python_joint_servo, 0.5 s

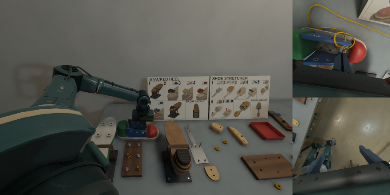R joints 28 128 -10 121 130 -91 18, 268 -398 400, 0 0 -100, 0 -100 0, 110. L joints 92 69 -118 103 85 -64 77, 409 378 70, 0 0 -100, 67 -74 0, 3. Torso joints 440. Base. Head 43 34. Camera 94 60 587, 60 56 -56, 68 -73 0
right.servo_j([0.492, 2.237, -0.182, 2.105, 2.268, -1.586, 0.309])
right.gripper.move(0.110)
left.servo_j([1.606, 1.209, -2.063, 1.790, 1.477, -1.124, 1.340])
left.gripper.move(0.003)
torso.move(0.440)
base.move(0.000, 0.000, 0.000)
head.move(0.749, 0.600)

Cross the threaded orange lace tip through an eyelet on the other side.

left.servo_j([1.603, 1.216, -2.064, 1.824, 1.458, -1.124, 1.378])
left.gripper.move(0.014)
